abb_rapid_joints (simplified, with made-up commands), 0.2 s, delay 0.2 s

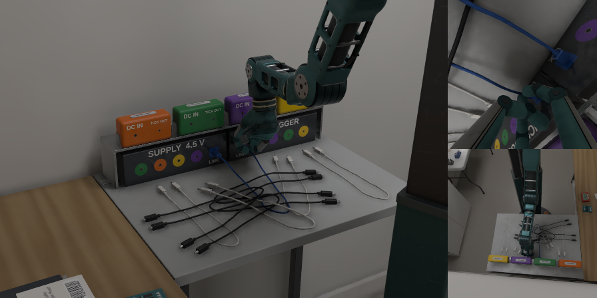R joints 27 17 70 -1 -101 -6, 470 -186 861, 42 -15 -89, 83 -32 45, 15, tips 0 29 105, 7 4 147, -8 5 147. Torso joints 826. Base. Camera -411 1004 1563, 57 -70 -43, -77 -63 0
MoveAbsJ [26.5,17.3,70.2,-0.6,-100.9,-6.1], v10, fine, tool0;
g_MoveTo 14.6;
Set_thumb [0.0,29.1,104.8];
Set_index [7.1,4.1,146.5];
Set_middle [-8.2,4.7,146.7];
Set_torso [826.1];
Set_base [0.0,0.0,0.0];

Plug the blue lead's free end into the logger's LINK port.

MoveAbsJ [26.6,17.1,70.8,-0.6,-100.3,-6.1], v20, fine, tool0;
g_MoveTo 18.1;
Set_thumb [0.0,29.1,105.8];
Set_index [-10.5,-6.1,133.0];
Set_middle [10.0,-5.8,133.1];
Set_base [0.3,0.0,0.0];
